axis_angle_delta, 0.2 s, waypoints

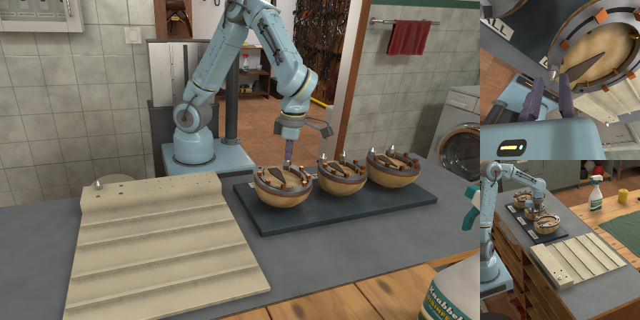R 475 179 134, -2 0 -100, 84 -54 -2, 26. Base. Camera 1159 -196 486, -85 30 -44, 31 95 3

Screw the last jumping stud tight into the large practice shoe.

position: -0.4 -2.1 1.3; rotation: 0.02 0.10 1.00 2.6
base: 0.0 0.0 0.0
